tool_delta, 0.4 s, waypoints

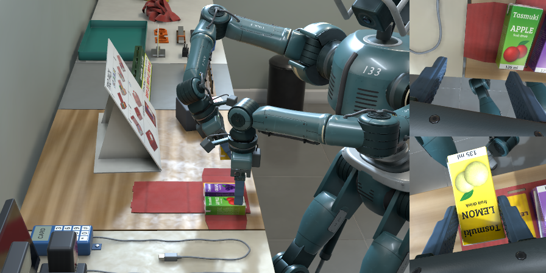R 97 844 1674, 56 83 2, 4 -1 -100, 49. L 106 827 1425, -1 100 7, 6 -7 100, 74. Base. Camera 932, 1 43 90, 100 -3 0

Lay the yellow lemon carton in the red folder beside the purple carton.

R458534504502500499497 L498493500500500500501
